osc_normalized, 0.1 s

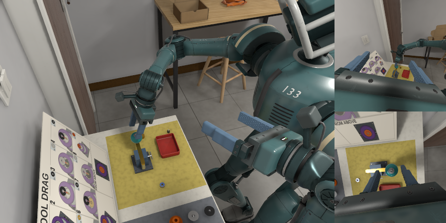R 511 -179 122, 34 4 -94, 12 -99 1, 57. L 368 173 461, 42 -90 -11, -86 -35 -38, 110. Base. Camera 577 486 841, -19 -69 -69, -96 29 -2

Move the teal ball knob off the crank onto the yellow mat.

[0.000, 0.000, 0.000, 0.000, 0.000, 0.000, -0.04, 0.000, 0.000, 0.000, 0.000, 0.000, 0.000, -1.00, 0.000, 0.000, 0.000]
